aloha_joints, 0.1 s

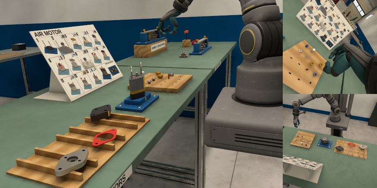R joints 51 22 0 85 35 54 -67, 441 -324 203, 0 0 -100, 100 0 0, 5, tips 15 26 90, 15 52 92, 5 37 62. Torso joints 562. Base. Camera 50 783 306, 41 -86 -29, -91 -42 -5
[0.887, 0.381, 0.003, 1.480, 0.615, 0.937, -1.174, 0.07, 0.015, 0.026, 0.090, 0.015, 0.052, 0.092, 0.005, 0.037, 0.062, 0.562, 0.000, 0.000, 0.000]

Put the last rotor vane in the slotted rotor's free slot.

[0.912, 0.450, 0.033, 1.585, 0.688, 0.795, -1.304, 0.07, 0.015, 0.026, 0.090, 0.015, 0.052, 0.092, 0.005, 0.037, 0.062, 0.562, 0.000, 0.000, 0.000]
